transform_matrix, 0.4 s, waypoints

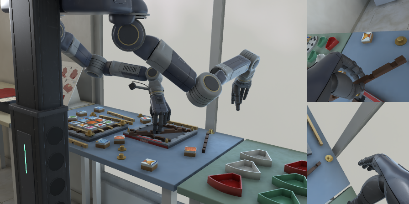R 603 -380 173, 1 0 -100, 86 50 1, 96, tips 15 -12 123, 21 106 124, 4 106 125, -13 107 122, -28 104 102. L 320 -157 82, 0 0 -100, 63 77 0, 8, tips 15 -35 124, 24 -57 126, 7 -58 126, -9 -41 58, -21 -40 53. Base. Camera -691 -883 491, 78 58 -23, 60 -80 2
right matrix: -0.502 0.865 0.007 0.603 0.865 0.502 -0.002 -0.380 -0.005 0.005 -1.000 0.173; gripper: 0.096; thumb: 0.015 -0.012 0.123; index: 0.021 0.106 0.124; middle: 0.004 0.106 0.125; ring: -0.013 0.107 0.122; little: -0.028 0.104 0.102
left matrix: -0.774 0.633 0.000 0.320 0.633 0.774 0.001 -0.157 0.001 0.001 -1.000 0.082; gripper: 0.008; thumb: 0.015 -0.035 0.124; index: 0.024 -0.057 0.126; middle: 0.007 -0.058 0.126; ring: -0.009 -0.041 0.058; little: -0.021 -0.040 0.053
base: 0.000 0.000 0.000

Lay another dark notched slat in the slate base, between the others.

right matrix: -0.502 0.865 0.008 0.603 0.865 0.502 -0.002 -0.381 -0.006 0.006 -1.000 0.173
left matrix: -0.999 0.046 0.004 0.354 0.046 0.999 0.003 -0.136 -0.004 0.003 -1.000 0.082; gripper: 0.000; thumb: 0.017 -0.045 0.122; index: 0.023 -0.052 0.125; middle: 0.006 -0.053 0.124; ring: -0.010 -0.041 0.057; little: -0.021 -0.041 0.051
